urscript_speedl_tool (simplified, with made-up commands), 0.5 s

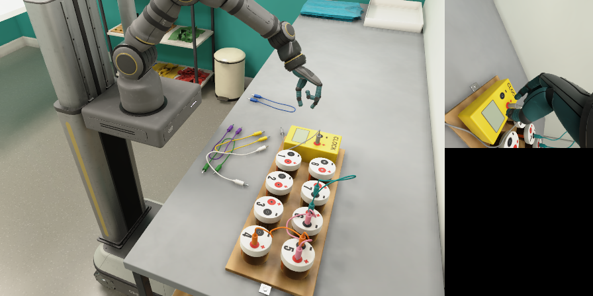R 250 566 902, -10 95 -30, 95 0 -33, 12, tips 13 22 104, 13 57 105, 6 36 62. Base. Camera 730, -1 63 78, 100 1 0

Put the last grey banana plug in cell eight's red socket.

speedl(in_tool([0.071, -0.072, 0.107, -0.01, 0.78, -0.43]), a=5)
rq_move(214)
set_thumb([0.000, 0.000, 0.000])
set_index([0.000, 0.000, 0.000])
set_middle([0.000, 0.000, 0.000])
set_base([0.000, 0.000, 0.000])
